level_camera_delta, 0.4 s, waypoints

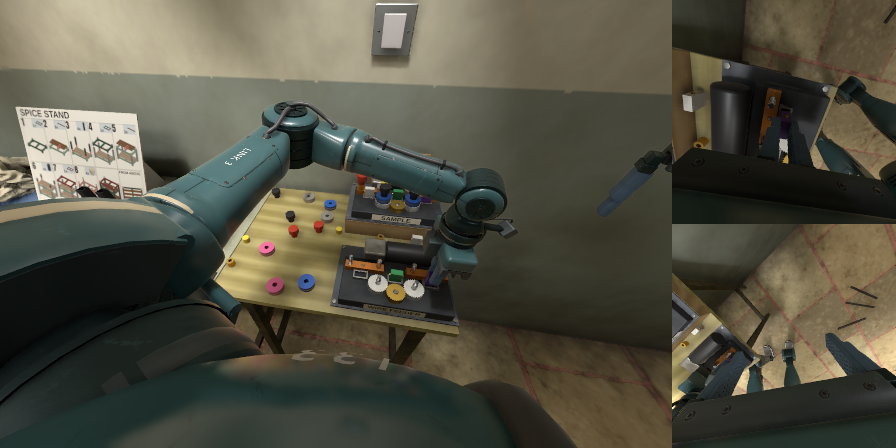R 458 216 226, 0 100 0, 81 0 -58, 110. L 208 404 265, 0 100 0, -17 0 -99, 12. Base. Camera 479, 0 69 72, 100 0 0

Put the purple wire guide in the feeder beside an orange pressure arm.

L500513500500500500496
